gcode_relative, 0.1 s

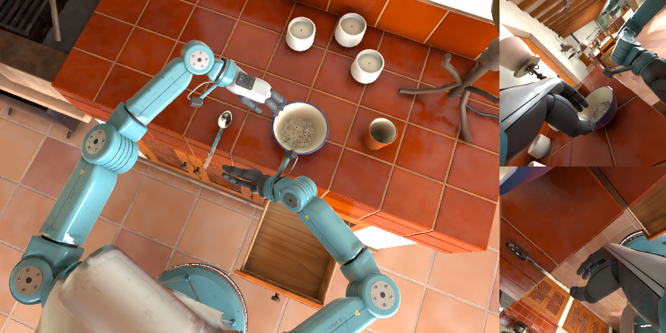R 513 -2 881, -1 100 0, 0 0 -100, 27, tips 15 25 124, 21 67 125, 4 68 125. L 671 -50 991, 3 -37 -93, -8 92 -37, 30, tips 15 -25 124, 21 -69 125, 4 -70 125. Camera 305 -156 1857, 24 10 -97, 37 -93 -1

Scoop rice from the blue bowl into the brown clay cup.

T1 G91 G1 X-0.3 Y1.9 Z0.2 A0.0 B0.0 C0.0 S21.6
T1 M100 (thumb) -1.1 -7.9 2.2
T1 M100 (index) 0.0 6.2 1.4
T1 M100 (middle) -1.0 2.8 1.0
T2 G91 G1 X0.0 Y0.0 Z0.0 A0.0 B0.0 C0.0 S29.6
